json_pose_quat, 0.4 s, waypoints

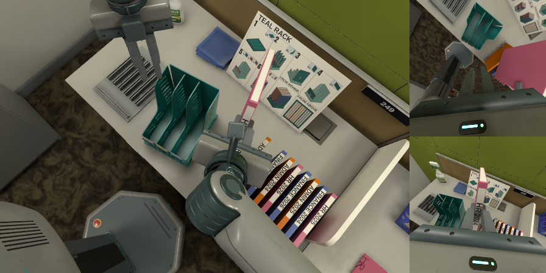R 597 -48 560, 62 35 -70, 47 -88 -3, 18. L 508 158 602, -11 -22 -97, 88 -48 0, 20. Camera 413 -141 1139, 17 21 -96, 77 -63 0
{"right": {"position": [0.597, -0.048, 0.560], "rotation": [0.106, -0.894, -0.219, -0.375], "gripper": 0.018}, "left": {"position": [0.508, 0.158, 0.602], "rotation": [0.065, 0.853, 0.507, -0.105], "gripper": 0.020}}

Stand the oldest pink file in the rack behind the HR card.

{"right": {"position": [0.583, 0.001, 0.558], "rotation": [0.156, -0.837, -0.301, -0.429], "gripper": 0.000}, "left": {"position": [0.607, 0.114, 0.627], "rotation": [0.062, 0.900, 0.409, -0.138]}}
